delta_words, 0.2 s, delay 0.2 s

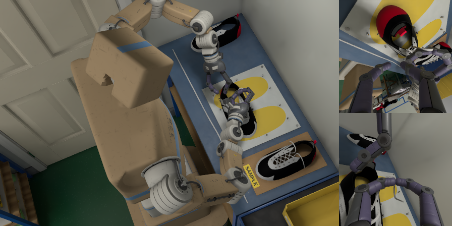R 116 1531 792, 27 22 94, 80 -60 -9, 0, tips 0 -7 130, 0 6 131. L 23 1533 789, 19 82 -54, 91 -36 -22, 20, tips 0 19 146, 0 -18 146. Base. Camera 1660, -11 90 41, 99 12 0

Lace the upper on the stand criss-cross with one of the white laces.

R right 0 tipaway 0t500505497i500492495 L open 1t500500500i500500500 B500500500
